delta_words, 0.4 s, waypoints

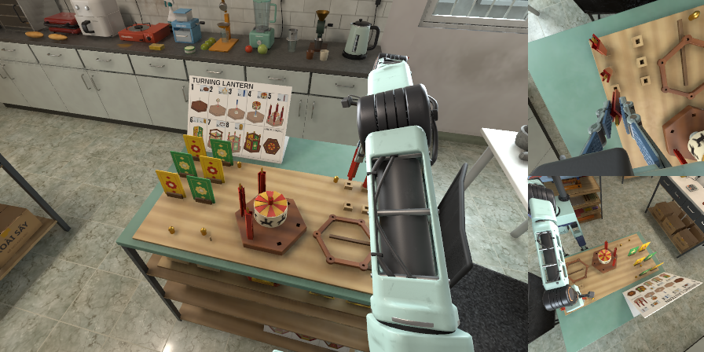R 312 547 645, 1 100 1, -24 1 -97, 17. Base. Camera 719, 0 71 71, 100 0 0

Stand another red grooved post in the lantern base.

R left 109 up 19 near 100 ccw 12 close 9 B500500500
